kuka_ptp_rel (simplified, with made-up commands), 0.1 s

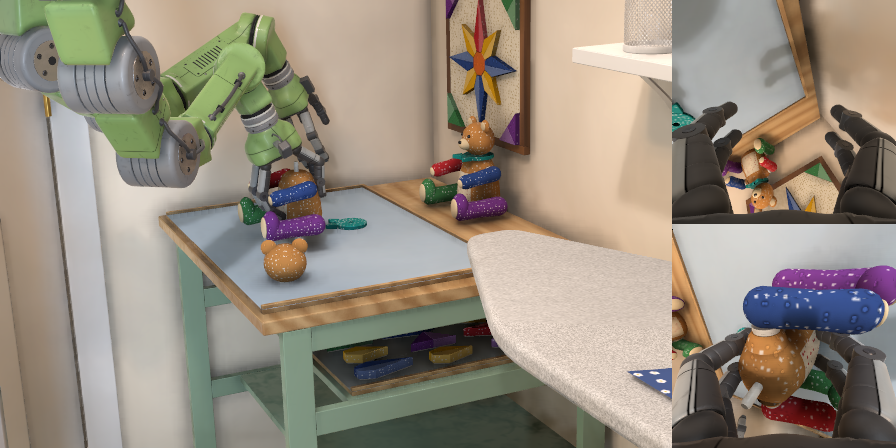R joints -50 21 8 81 127 114 8, 481 177 86, 37 5 -93, -93 -1 -37, 64, tips 19 -39 145, 18 41 147, -18 42 146, -18 -41 147. L joints 21 -4 47 69 151 97 12, 603 400 137, 49 19 -85, 36 84 40, 104, tips 18 60 146, 18 -60 147, -18 -60 147, -18 60 147. Torso joints 728. Base. Camera -137 -1600 577, 35 90 -28, 93 -37 -4

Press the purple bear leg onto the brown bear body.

R: GRIP(48.4)
L: GRIP(105.6)
L: SET_thumb({thumb_x 0.0, thumb_y 0.9, thumb_z 1.0})
